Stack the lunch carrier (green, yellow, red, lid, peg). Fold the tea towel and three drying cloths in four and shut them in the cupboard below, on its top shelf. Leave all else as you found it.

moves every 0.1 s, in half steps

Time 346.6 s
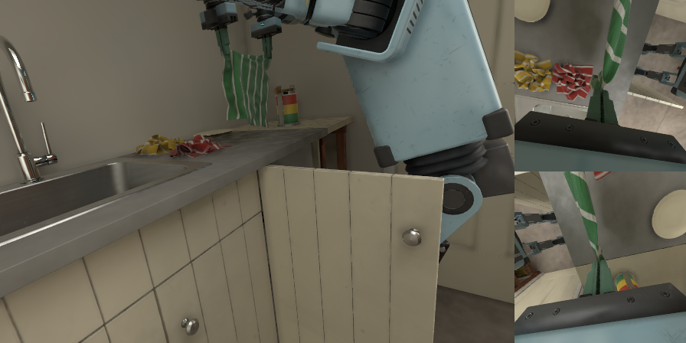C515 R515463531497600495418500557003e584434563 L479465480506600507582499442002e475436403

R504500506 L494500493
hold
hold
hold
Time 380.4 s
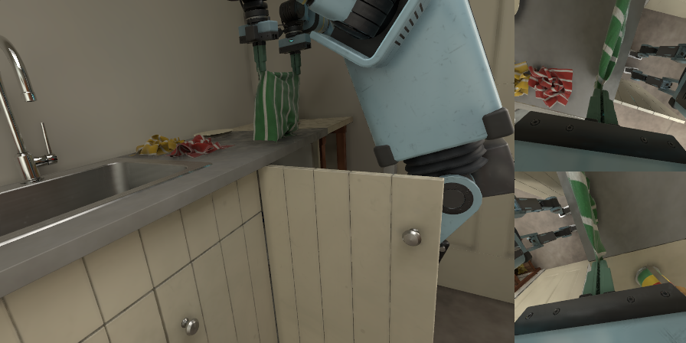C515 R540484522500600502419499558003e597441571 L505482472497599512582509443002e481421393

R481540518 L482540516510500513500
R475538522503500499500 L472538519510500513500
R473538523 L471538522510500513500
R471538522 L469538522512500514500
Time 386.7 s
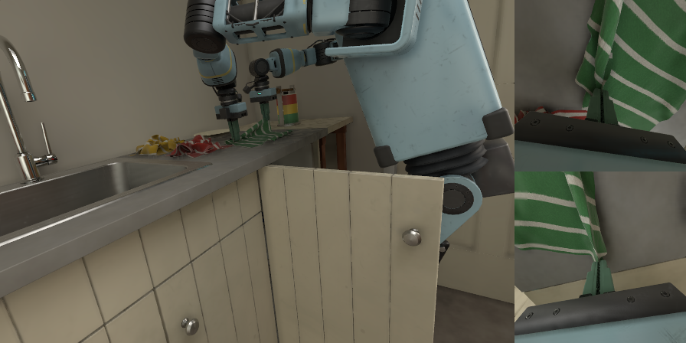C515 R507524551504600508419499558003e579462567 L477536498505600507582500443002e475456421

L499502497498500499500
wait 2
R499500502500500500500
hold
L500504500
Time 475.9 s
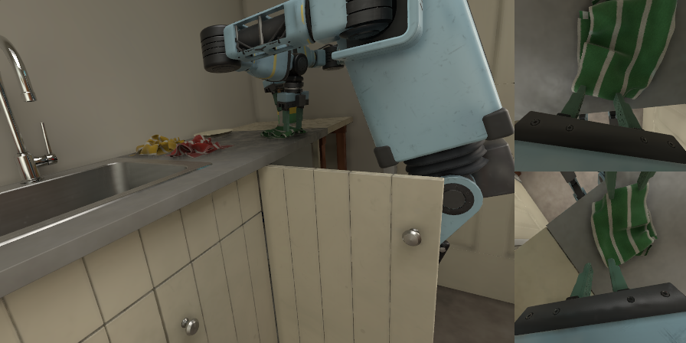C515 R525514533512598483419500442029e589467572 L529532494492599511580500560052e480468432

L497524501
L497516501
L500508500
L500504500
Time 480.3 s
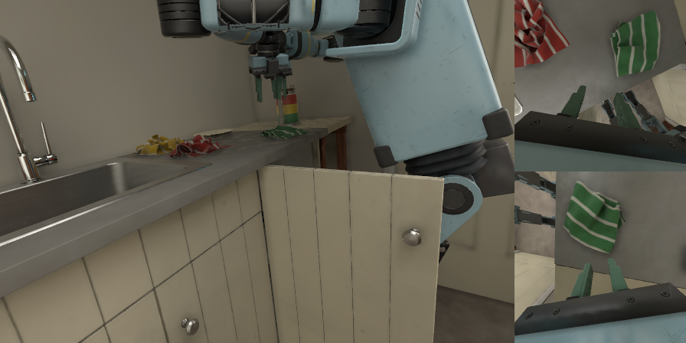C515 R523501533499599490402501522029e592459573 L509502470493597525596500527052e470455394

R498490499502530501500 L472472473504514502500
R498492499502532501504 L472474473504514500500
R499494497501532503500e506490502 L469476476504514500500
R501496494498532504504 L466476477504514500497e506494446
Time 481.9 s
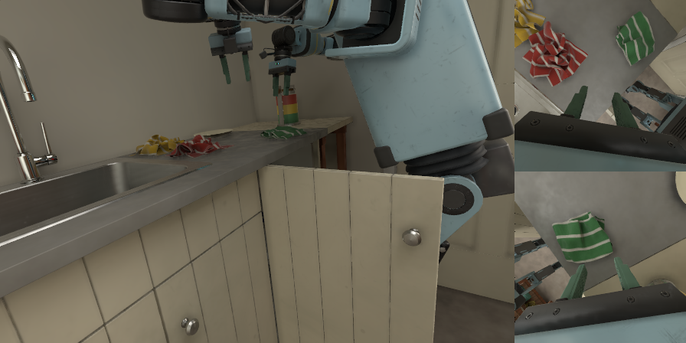C515 R523499529483598492441497581054e597458574 L487487456504593537600498494046e474456363

R501500492498532506500e506492501 L465478481504514500500
R501500492496532505504 L467478481504516500500
R501500492496532505500 L466478479506516501500
R501500492497532503505 L466478479506514501497
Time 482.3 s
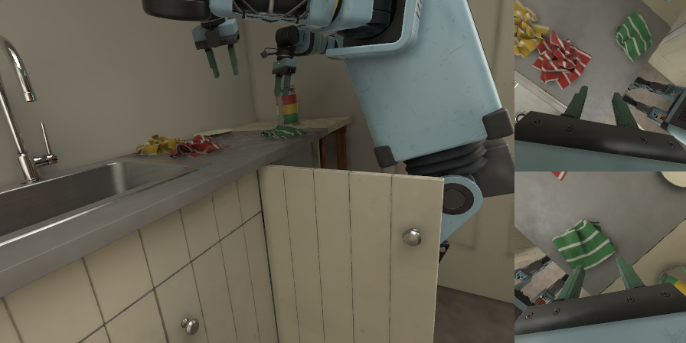C515 R524500527478597494463497593063e598457575 L479482451509591540598499482045e476457357

R501498492498532504500 L467476480504514500500
R501500494498532506504 L465478481504514500500
R501500494498530506500 L465478481506516501500
R501500494496530505505 L467478481505516498500
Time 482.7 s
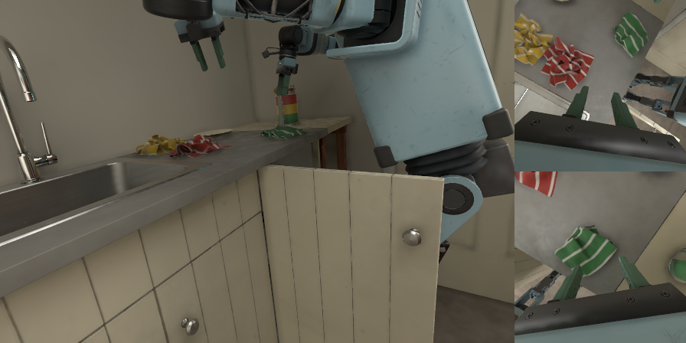C515 R524499526474596498486498599072e598457575 L472477447514589543596499471043e478457354

R502502490498532506500 L468478482504514500500
R501506492499532506500 L472482484504512500497
R498510488501528509500e493494497 L483488488e502494494
R497516486502528510500 L490494493502504501500e502494496
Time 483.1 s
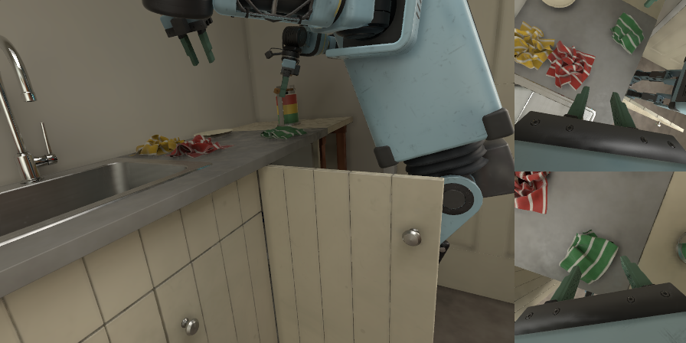C515 R524501523468595504509499600073e597457574 L467473444517588544593500464040e478457353

R498518484506528511500 Le502498496
R496520483508526512500 L500500500500500500500
R494520484507526514500
R496524483505526513500
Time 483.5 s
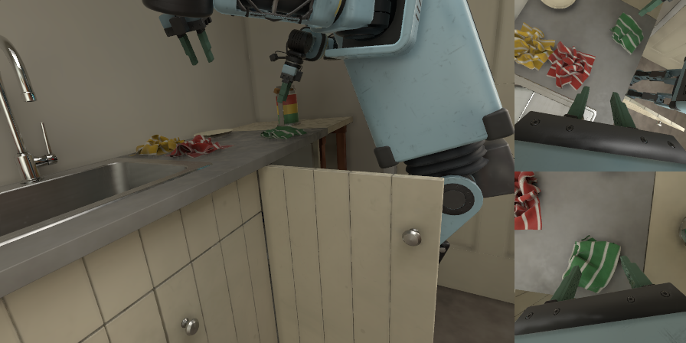C515 R523506520461591516530496595073e592457573 L467473444518588544593500463040e478457352

R496522483505526513500
R496522483507528514500
R497522486508528512500
R498520484508526512500
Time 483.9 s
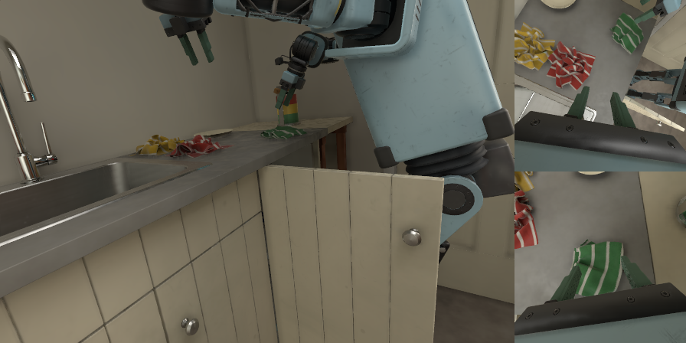C515 R522510516457585529549495587073e583460569 L467473444517588544593500463040e478457353

R496522483507526514500
R496522483505526513500
R498520484506528511500e454512470
R498520484508528512500e451500466
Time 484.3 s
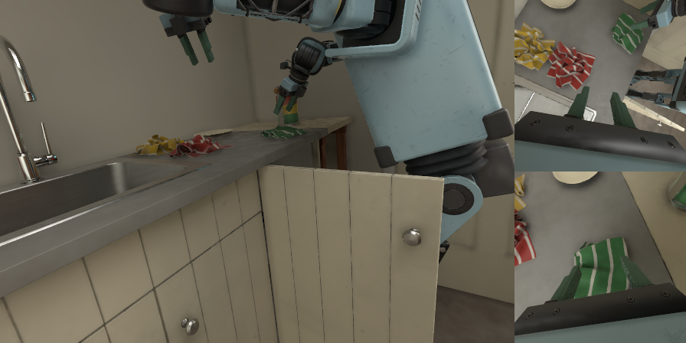C515 R522514513456580540565497576073e573464563 L467473444517588544593500463040e478456352

R499518487508524512500e455488463
R501518487506520511500e460484467
R499510491503514508500e472482475
R500506496501508503500e485488485
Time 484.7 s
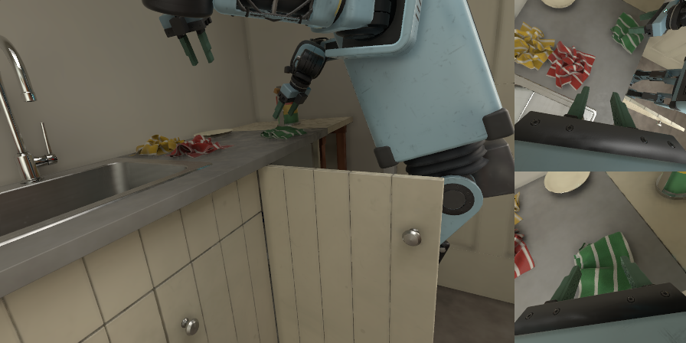C515 R521518510457574551576500565073e565461556 L467473444517588544593500463040e478457353

R500502500500504500500
hold
R500500500500500500500
hold
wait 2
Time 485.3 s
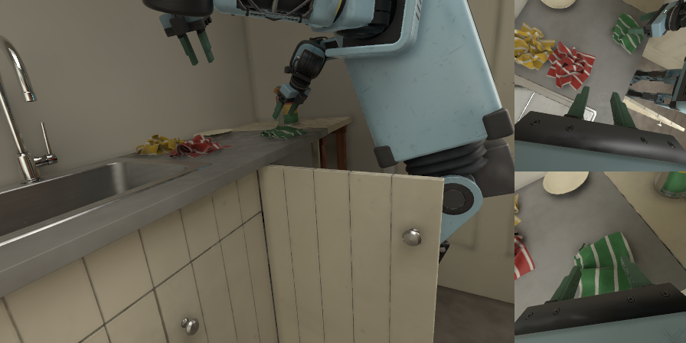C515 R521518510457574551577500564073e564461555 L467473444517588544593500463040e478456352

R500504500e497490497
R501510498e494484493
R502518496e491486490
R502526494e491500492
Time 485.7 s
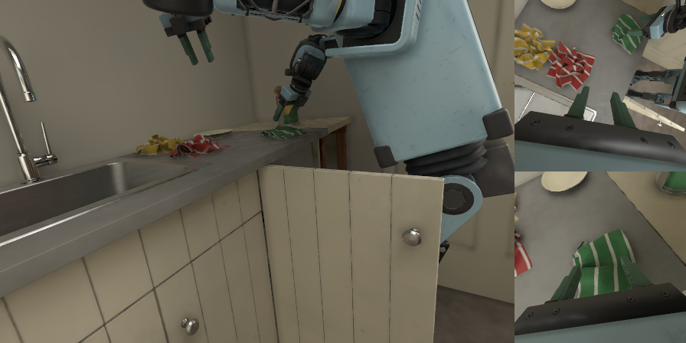C515 R522521510457574551577500564073e563458554 L467473444517588544593500463040e478456352

R502534494e491514492
R502536496
R499530502
R498524504
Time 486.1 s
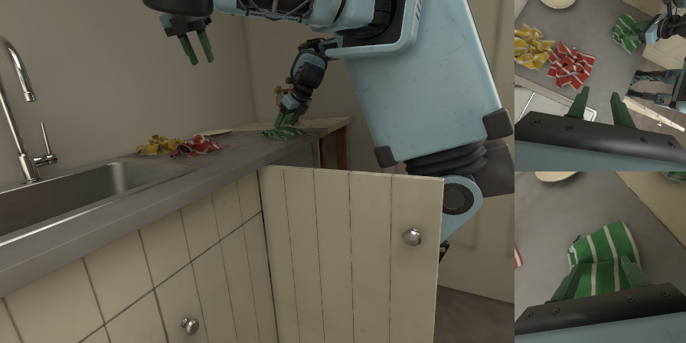C515 R522528510457574551577500564073e561462552 L467473444517588544593500463040e478456352

R496520505
R495520507
R492516508
R495514507
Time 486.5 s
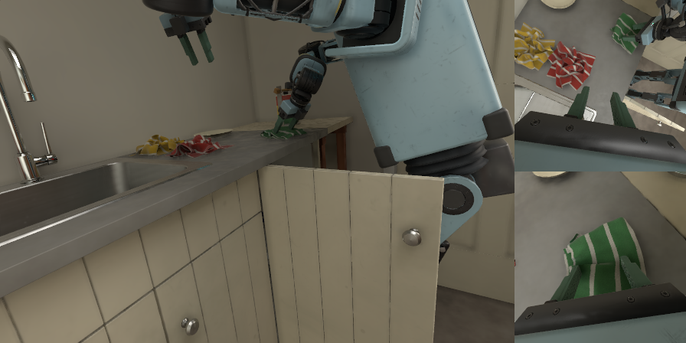C515 R520532511457574551577500564073e562465553 L467473444517588544593500463040e478456352

R498510506
hold
R499502502
hold
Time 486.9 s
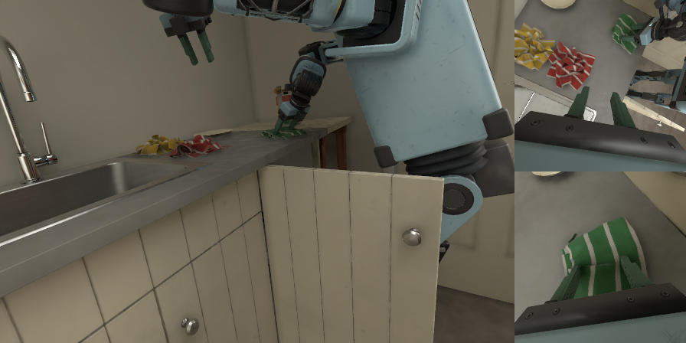C515 R520533512457574551577500564073e562465553 L467473444517588544593500463040e478456352

hold
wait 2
R501504498
R500508500
R500508500
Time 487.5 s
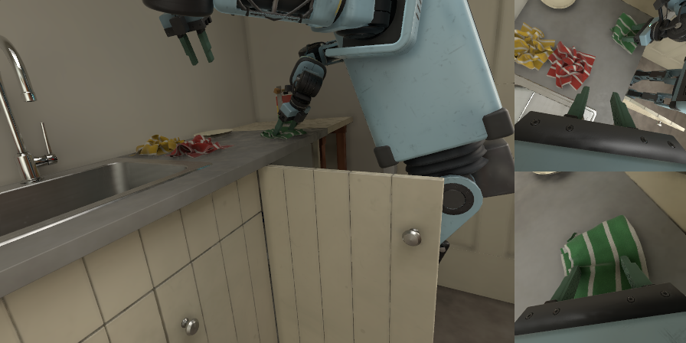C515 R520534512457574551577500564073e562466553 L467473444517588544593500463040e478456352

R500508500
R500508500
R500510500
L497500501
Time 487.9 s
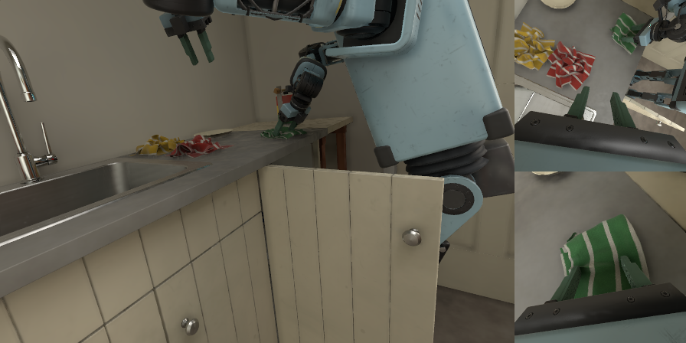C515 R520534511456574552577501564072e562467553 L467473444517588544593500463040e478456352

R500508500499500497490
R500508500499500497490
R500508500499500497490
hold
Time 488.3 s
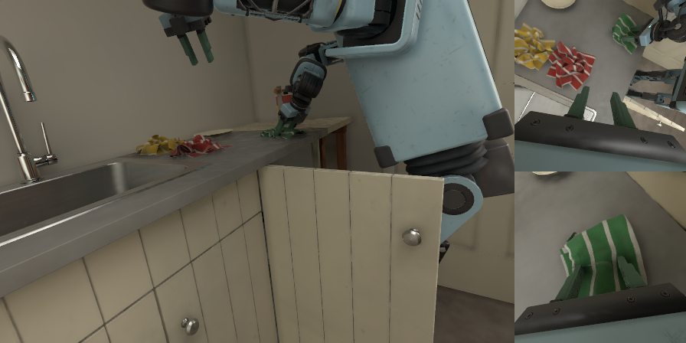C515 R520534511456574551577501564062e562467553 L466473444517588544593500463040e478456353

R501506503499500497490
R501506503501500498490
R499508502501500498503
L500500500
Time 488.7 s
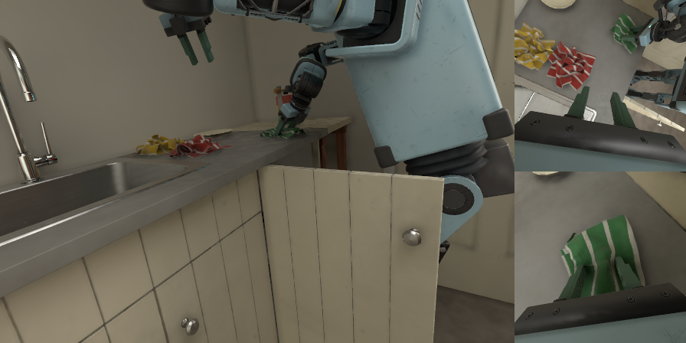C515 R520534511456574552577501564055e562467553 L467473444517588544593500463040e478456353

R502506501499500497490
R502508501499500497490
R500508500499500497490
R499508502499500497503
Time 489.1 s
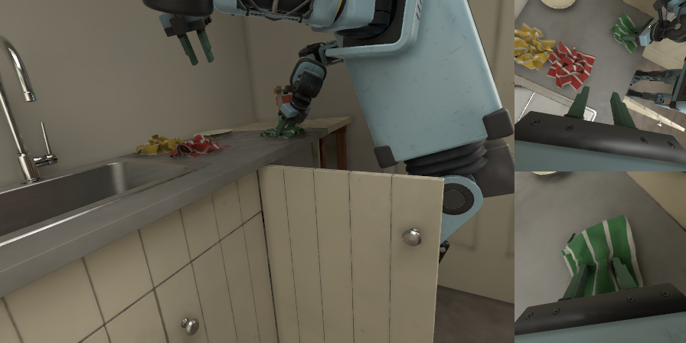C515 R520534511457574551577501564045e562467553 L467473444517588544593500463040e478456352

R499508502501500498493
R501506503501500498490
hold
R502508501499500497503
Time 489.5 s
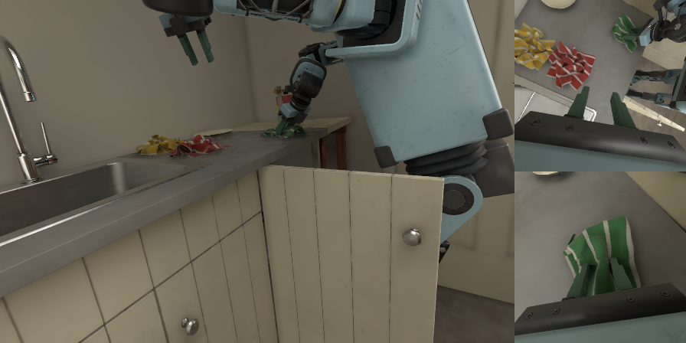C515 R520534511457574552577500564037e562467553 L466473444517588544593500463040e478456352

R502508501499500497492
hold
R500508500499500497490
hold
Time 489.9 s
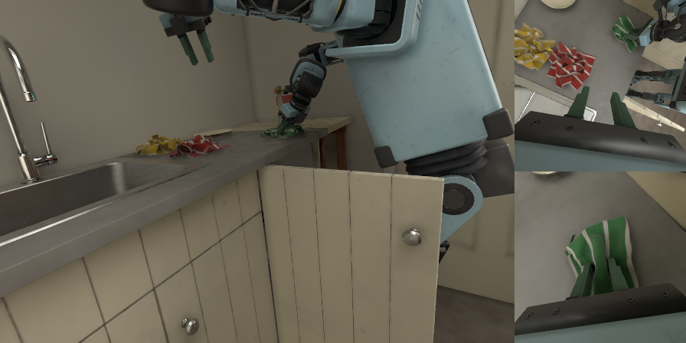C515 R520534511457574552577500564030e562467553 L467473444517588544593500463040e478456352

R502508501501500498492
hold
hold
hold
R499508502498500499490
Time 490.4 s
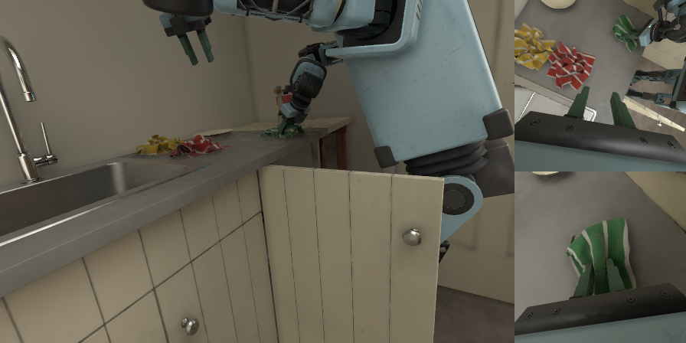C515 R520534511457574552577500564023e562467553 L467473444517588544593500463040e478456352

R499508502498500499490
R500508500
hold
R500506500499500497493
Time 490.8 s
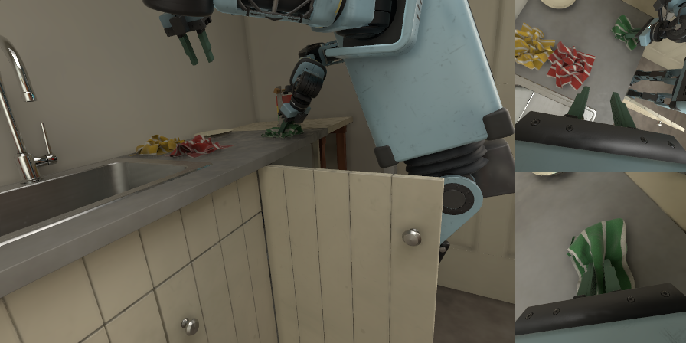C515 R520534511457574552577500564015e562467553 L467473444517588544593500463040e478456352

R500508500499500497493
hold
hold
R500506500498498499494
R500508500
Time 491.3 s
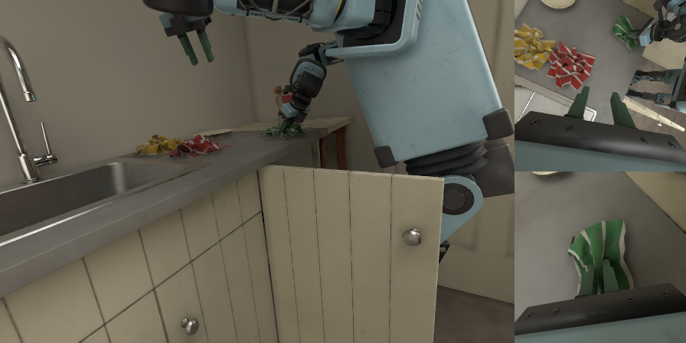C515 R520534511457574552577500564011e562467553 L467473444517588544593500463040e478456352

R500508500498500499500
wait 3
R500502500
R500500500
R498492499
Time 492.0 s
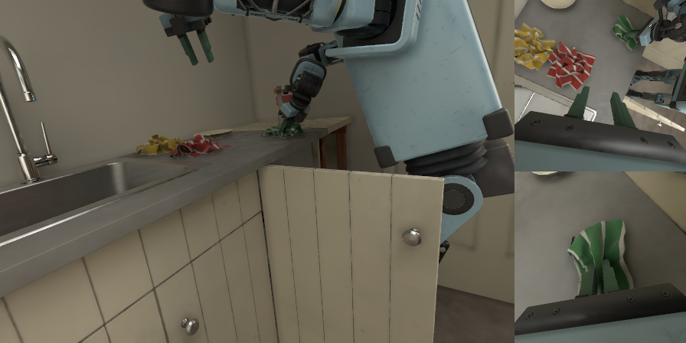C515 R520534511457574552577500564011e562467553 L466473444517588544593500463040e478456352

R499482497
R501474498
R501470498500498500500
R500468496
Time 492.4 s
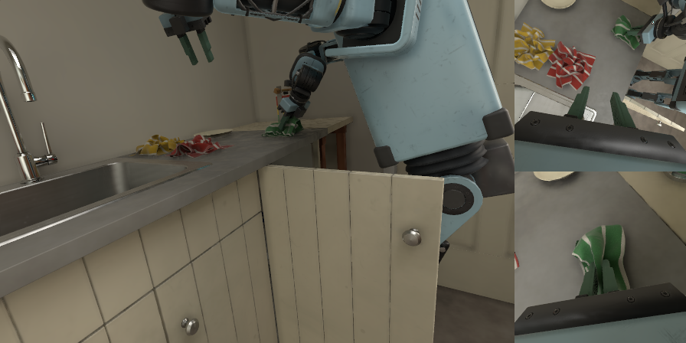C515 R520529511457574551576500565010e563464554 L466473444517588544593500463040e478456352

R501466494500498500500
R498460490500494500500e501470498
R499456487502490501500e499464497
R499454482501490503500e498464495
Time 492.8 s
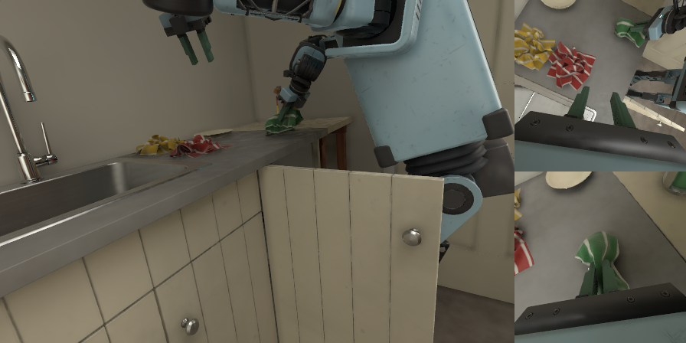C515 R520520509454574549573500568010e563458554 L466473444517588544593500463040e478456352

R498454480501488503500e498454490
R497454481502488501500e499442487
R500462485502490501500e501452487
R500474489
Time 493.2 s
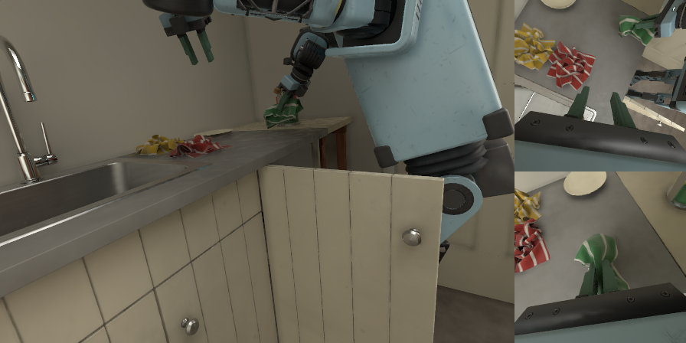C515 R520510505449573546568500574010e563447551 L466473444517588544593500463040e478456352

R499486493500496500500
R498496499500498500500
R500498500
R500500500
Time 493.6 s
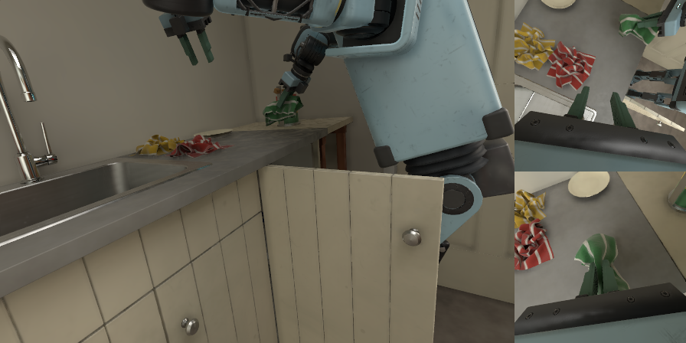C515 R520508504449573546566500575010e563446551 L466473444517588544593500463040e478456352

hold
hold
hold
hold
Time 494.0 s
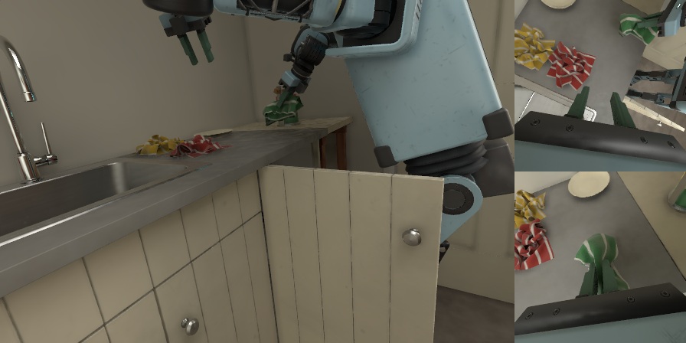C515 R520508504449573546566500575010e563446551 L466473444517588544593500463040e478456352

hold
hold
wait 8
B499500500
B493500501
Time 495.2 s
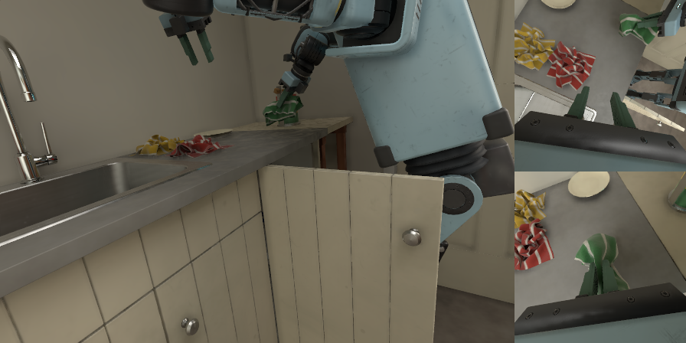C515 R520508504449573546566500575010e563446551 L466473444517588544593500463040e478456352

B481501503
B468502504
B456502506
B446502507
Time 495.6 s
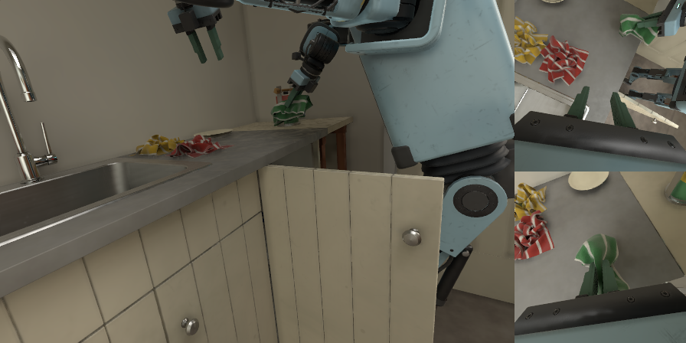C515 R529509496448573545566500576010e572446543 L476473435517588544593500464040e490456344

B440503508
B438503508
B440503508
B444503508
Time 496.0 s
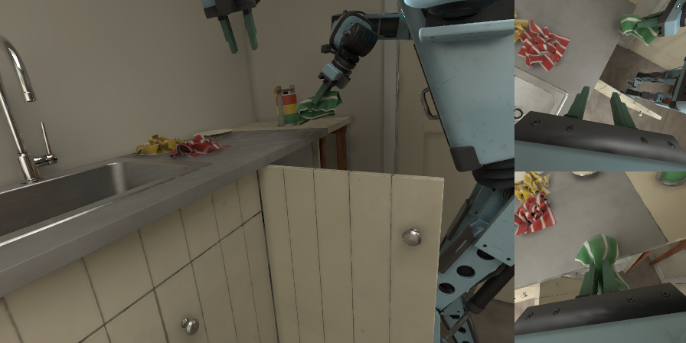C515 R550508478447572544564500577010e591446527 L499473416516588545594500467040e514456325

B450502507
B460501505
B472501504
B485501502
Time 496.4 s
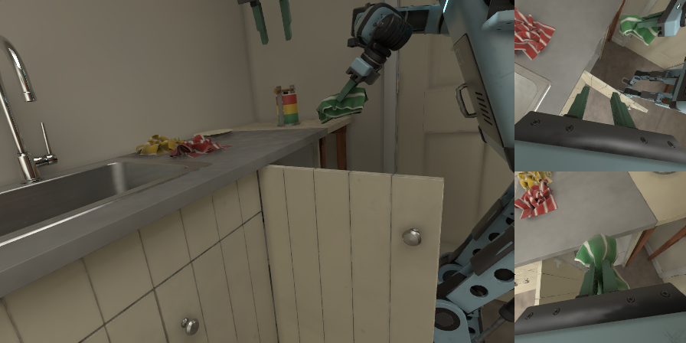C515 R564508466446572543562500578010e604446516 L515473403515588545595500468040e531456313

hold
hold
hold
hold
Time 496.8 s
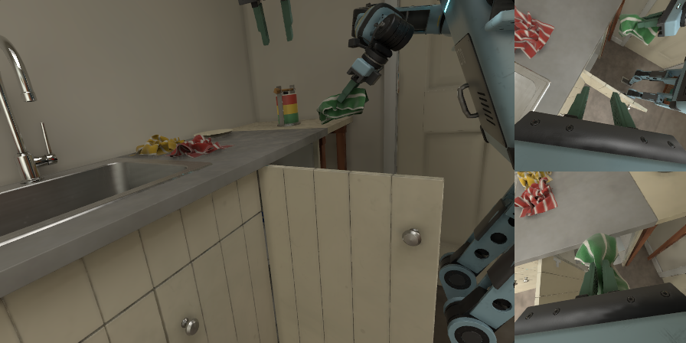C515 R564509466446573543562500578010e605446516 L514473403515588545595500468040e531456313

hold
hold
hold
hold
